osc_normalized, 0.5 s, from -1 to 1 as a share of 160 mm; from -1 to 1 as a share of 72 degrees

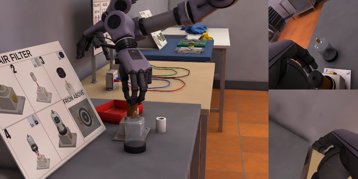R 621 45 174, 0 0 -100, 100 0 0, 96, tips 15 -12 123, 26 105 124, 5 106 125, -16 106 122, -40 102 103. L 355 359 115, 0 -1 -100, 75 -67 1, 40, tips 14 -19 124, 23 -74 125, 5 -74 125, -11 -41 64, -27 -38 59. Base. Camera -59 1463 410, 33 -91 -23, -94 -34 0

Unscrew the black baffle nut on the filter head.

[0.000, 0.000, 0.000, 0.000, 0.000, 0.000, -1.00, 0.000, 0.000, 0.000, 0.000, 0.000, 0.000, 0.000, 0.000, 0.000, 0.000, 0.000, 0.000, 0.000, 0.000, 0.000, -0.006, -0.009, 0.000, 0.004, -0.002, -0.831, 0.16, 0.000, 0.000, 0.000, 0.000, 0.000, 0.000, 0.000, 0.000, 0.000, 0.001, 0.007, 0.007, 0.000, 0.000, 0.000, 0.000, 0.000, 0.000]
